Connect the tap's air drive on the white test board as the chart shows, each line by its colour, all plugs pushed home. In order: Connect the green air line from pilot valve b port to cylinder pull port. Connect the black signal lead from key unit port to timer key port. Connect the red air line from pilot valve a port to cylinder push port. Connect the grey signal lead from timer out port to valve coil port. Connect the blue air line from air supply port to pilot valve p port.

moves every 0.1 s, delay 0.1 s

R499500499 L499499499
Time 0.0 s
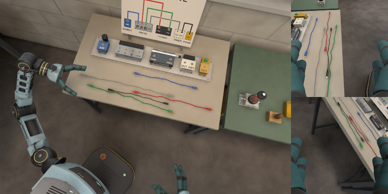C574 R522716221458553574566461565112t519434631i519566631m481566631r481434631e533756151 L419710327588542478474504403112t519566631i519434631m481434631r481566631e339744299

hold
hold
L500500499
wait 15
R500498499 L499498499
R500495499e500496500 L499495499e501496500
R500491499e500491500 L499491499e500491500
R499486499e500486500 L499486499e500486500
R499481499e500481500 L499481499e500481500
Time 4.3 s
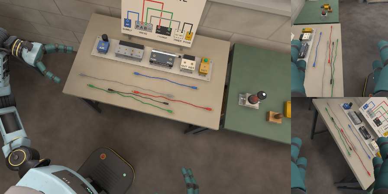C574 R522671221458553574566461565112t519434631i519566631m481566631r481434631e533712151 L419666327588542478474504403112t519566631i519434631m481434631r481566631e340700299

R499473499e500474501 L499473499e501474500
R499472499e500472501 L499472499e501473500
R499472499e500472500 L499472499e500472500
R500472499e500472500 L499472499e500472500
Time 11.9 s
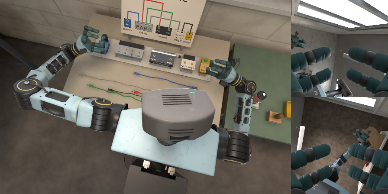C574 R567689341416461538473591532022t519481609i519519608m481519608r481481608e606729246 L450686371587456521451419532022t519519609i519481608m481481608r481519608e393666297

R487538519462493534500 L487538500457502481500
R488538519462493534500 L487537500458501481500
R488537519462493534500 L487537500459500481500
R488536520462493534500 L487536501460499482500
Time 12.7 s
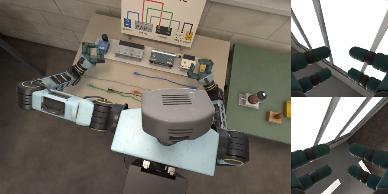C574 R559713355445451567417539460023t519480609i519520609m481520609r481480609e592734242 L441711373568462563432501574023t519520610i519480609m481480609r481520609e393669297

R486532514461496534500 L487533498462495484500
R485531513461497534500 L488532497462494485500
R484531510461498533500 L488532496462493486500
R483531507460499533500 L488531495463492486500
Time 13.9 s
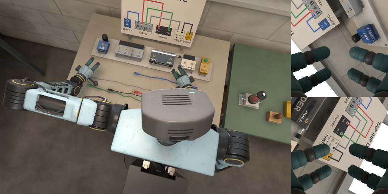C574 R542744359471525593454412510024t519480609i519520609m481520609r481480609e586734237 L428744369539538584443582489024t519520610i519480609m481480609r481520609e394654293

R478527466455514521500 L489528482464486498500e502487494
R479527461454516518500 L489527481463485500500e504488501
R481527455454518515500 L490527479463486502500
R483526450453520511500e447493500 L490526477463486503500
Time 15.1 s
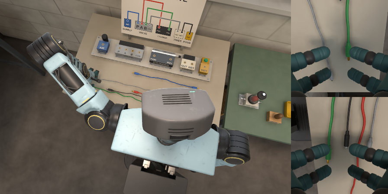C574 R530770311496600506521494598024t519480609i519520609m481520609r481480609e559734237 L418770347502600505462506407024t519520610i519480609m481480609r481520609e418640326

R500519492 L497518495
hold
hold
hold
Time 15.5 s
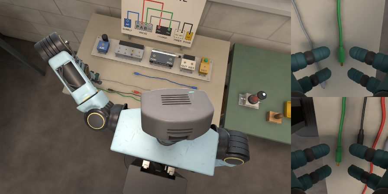C574 R530776308500600500524500597024t519480609i519520609m481520609r481480609e558734238 L417776346500600500464500407024t519520610i519480609m481480609r481520609e421646330

L501499499
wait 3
L501498499
hold
hold
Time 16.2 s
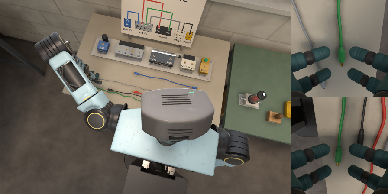C574 R530776308500600500524500597024t519480609i519520609m481520609r481480609e558734238 L417776346500600500464500407024t519520610i519480609m481480609r481520609e421646331

L501499498
hold
hold
R502507498500502500500 L502507497500499500500
R504515498500504500500 L502514496500497500500
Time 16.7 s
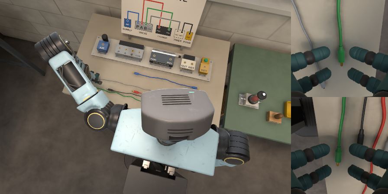C574 R530776308500600500524500597024t519480609i519520609m481520609r481480609e558734238 L417776346500600500464500407024t519520610i519480609m481480609r481520609e421646331

R504522497500505500500 L502522496500496500500
R503525497500505500500 L502525497500495500500
R502523498500504500500 L502524497e496523504
R501520498 L502520497e491521499
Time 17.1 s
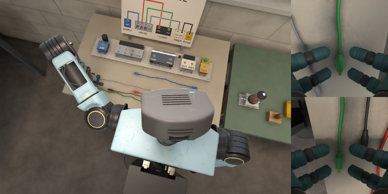C574 R531783307500600500529500596024t519480609i519520609m481520609r481480609e559733236 L417783345500600500468500405024t519520610i519480609m481480609r481520609e421651333

R501516499 L504516496499500499500e477520487
R501514498 L501512498500500499500e468518477
L499508500501500500500e471515478
L497503501e482508485
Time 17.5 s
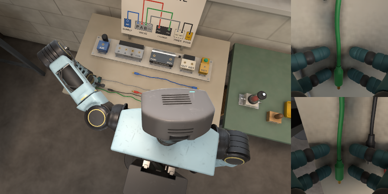C574 R532788307500600500530500595023t519480609i519520609m481520609r481480609e559733236 L418788344501600499468499405023t519520609i519480609m481481609r481520609e416658331

R500504499 Le493505494
L498503501e498502498
Lm500499501e500502500
Rt500499501 Li500499501r500501501e499504500
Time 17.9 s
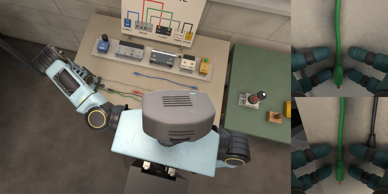C574 R532788307500600500531500595023t519481609i519520609m481520609r481481609e559733236 L418788344500600500469500405023t519519609i519481609m481481609r481519609e412659327

Rr500499501
Rt500498501 Lm500498501
Lt500501501i500498501
Lr500502501
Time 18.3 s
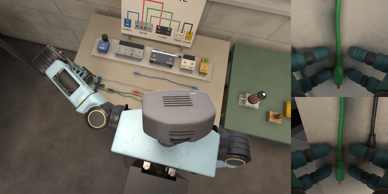C574 R532788307500600500531500595023t519480608i519520609m481520608r481480608e559733236 L418788344500600500469500405023t519520609i519481609m481481608r481519608e411659327

Ri500501501m500501501
R500503499 L500502500m500498502
Rt500504501i500496501m500496501r500504501 Lt500496501i500504501m500504501r500496501
hold
Rt500504501i500495501m500496501r500504501 Lt500495500i500505500m500504500
Rt500505500i500495500m500495500r500505500 Lt500495500i500505500m500505500r500495500
Rt500505500i500495500m500495500r500505500 Lt500495500i500505500
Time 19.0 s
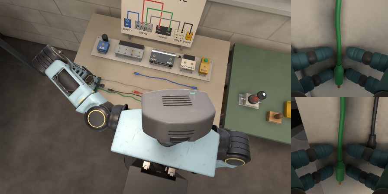C574 R531788307500600500530500595016t519484609i519516609m481516609r481484609e559733236 L418788344500600500469500405015t519516609i519484609m481484609r481516609e411659327

Ri500495500 Lt500496501i500504501m500504501r500496501
R501502500t500504501i500496501m500501501r500499501 Lt500496501i500504501m500499501r500501501
Rt500504501i500496501 Lt500496501i500504501
Rt500504501i500496501 L500502499500500500500t500495500i500505500
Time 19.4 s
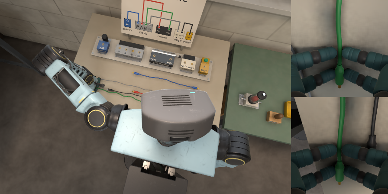C574 R531788307500600500530500595005t519490608i519510608m481513608r481487608e559733236 L417788345500600500469500405004t519510609i519489609m481487609r481513609e411659327

Rt500505501i500495501 Lt500495500i500505500
Rt500505500i500495500 Lt500499500i500501500
Rt500501499i500498499m500498499r500502499 Lt500499499i500503498m500503499r500497499
Rt500503497i500495496m500494497r500506497 Lt500498498i500504497m500505498r500495498
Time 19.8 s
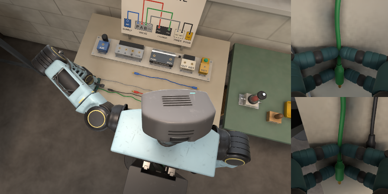C574 R531788307500600500530500595000t519493610i519509610m481515609r481486609e559733236 L417788344500600500469500405000t519507609i519491609m481486609r481514609e411659327

Lm500505498
R501500499 L501499499
R501496499 L501496499i500504498
R501492499 L501492499
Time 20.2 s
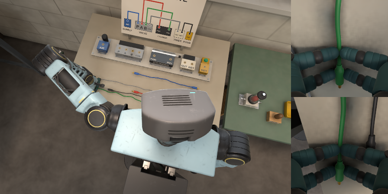C574 R531788307500600500530500595000t519493609i519508609m481513608r481487608e559733236 L417788345500600500469500405000t519508609i519491608m481487608r481513608e411659327

R501488499r500504498 L501488499
R501485498 L501484499
R500483498 L501482498t500497498
R500485499 L501484499
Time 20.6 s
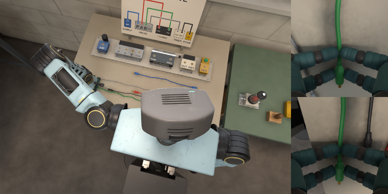C574 R532785307500600500530500595000t519493609i519509609m481513608r481487608e559733236 L417785345500600500469500405000t519508609i519491609m481487609r481513609e411656326

R500490499 L501489499
hold
hold
hold
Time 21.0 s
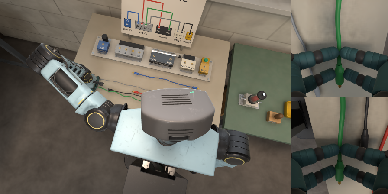C574 R531781307500600500530500595000t519493609i519509609m481513608r481487609e559733236 L417781345500600500469500405000t519508609i519491609m481487609r481513609e410653324

hold
hold
hold
R502500498
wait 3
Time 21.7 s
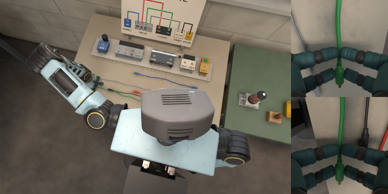C574 R532781307500600500530500595000t519493609i519509609m481513608r481487609e559733236 L417781345500600500469500405000t519508609i519491609m481487609r481513609e410653324

hold
R501491502502501501500t500505496i500492495m500493496r500507496 L503491500501499498500t500495497i500507496m500506496r500494496
R501483506505503502500t500508494i500488491m500489493r500511493 L506482503502497496500t500493495i500511492m500510493r500490493
R501475513509505504500i500487491m500489492r500512492 L513474508503494491500t500492494i500511491m500511492r500489492
R502473521512507505500m500489492r500511492 L520471513504492487500
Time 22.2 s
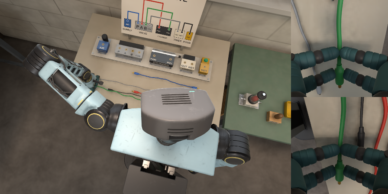C574 R532778308499600503532498595000t519493609i519508609m481512608r481488608e559733236 L418778346503600501470502405000t519507609i519492609m481488608r481512608e409651322

R502474531515509506500i500488491 L530472519505490483500
R503476538517511506500e498503509 L537474524506488480500
R503479544519512507500e507506514 L542477528506487479500
R504482546519512507500e511507515 L543480529506487478500
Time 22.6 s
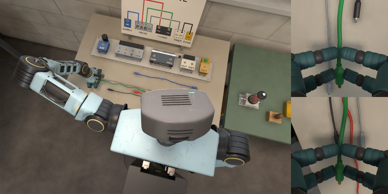C574 R532770319494598519542485590000t519493609i519508609m481512608r481488608e558733237 L427769352520598508483511402000t519507609i519492608m481488608r481512608e402650311

R504485548520512507500e509505514 L543482530507487478500
R504487547520512507500e504503512 L543484530507487478500
R504489547520512507500 L542486530507487478500
R503489546520512508500 L540488530507487478500
